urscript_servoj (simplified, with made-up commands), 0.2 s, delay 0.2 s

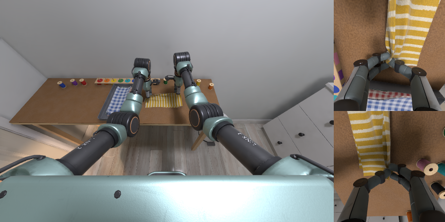R joints 54 -17 47 -10 -102 11, 647 -71 54, 0 1 -100, 100 2 0, 0, tips 0 -5 142, 12 7 145, -12 8 145. L joints 48 -13 56 -9 -103 11, 638 122 30, 1 0 -100, -100 -7 -1, 0, tips 0 6 142, 12 -7 145, -12 -7 144. Torso joints 638. Base. Head 0 56. Camera 127 0 607, 55 0 -83, 0 -100 0
right: servoj([0.9416, -0.3006, 0.8277, -0.1741, -1.7802, 0.1923])
right: rq_move(255)
right: set_thumb([0.000, -0.005, 0.142])
right: set_index([0.012, 0.007, 0.145])
right: set_middle([-0.012, 0.008, 0.145])
left: servoj([0.8296, -0.2247, 0.9777, -0.1592, -1.8021, 0.1973])
left: rq_move(255)
left: set_thumb([0.000, 0.006, 0.142])
left: set_index([0.012, -0.007, 0.145])
left: set_middle([-0.012, -0.007, 0.144])
set_torso([0.638])
set_base([0.000, 0.000, 0.0000])
set_head([-0.0013, 0.9787])

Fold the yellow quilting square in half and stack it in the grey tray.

right: servoj([0.9458, -0.3012, 0.8245, -0.1736, -1.7824, 0.1934])
right: set_thumb([0.000, 0.010, 0.134])
right: set_index([0.012, -0.008, 0.138])
right: set_middle([-0.012, -0.006, 0.139])
left: servoj([0.8341, -0.2248, 0.9764, -0.1590, -1.8060, 0.1972])
left: set_thumb([0.000, -0.008, 0.134])
left: set_index([0.012, 0.007, 0.139])
left: set_middle([-0.012, 0.006, 0.138])
set_torso([0.678])
